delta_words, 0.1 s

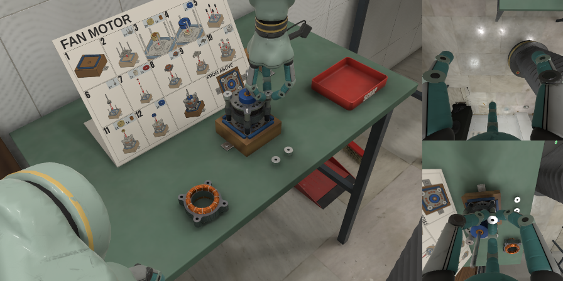R 83 550 661, 0 100 0, 6 0 -100, 15, tips 0 -15 146, 13 8 146, -14 8 146. L -127 445 125, 0 100 0, 35 0 94, 142, tips 0 82 147, 71 -41 147, -71 -41 147. Base. Camera 676, -5 72 69, 100 7 0

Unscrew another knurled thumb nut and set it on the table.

R left 1 up 2 ccw 37 close 15t500506497i494495496m508497496 L right 0 tipaway 0 B500500500
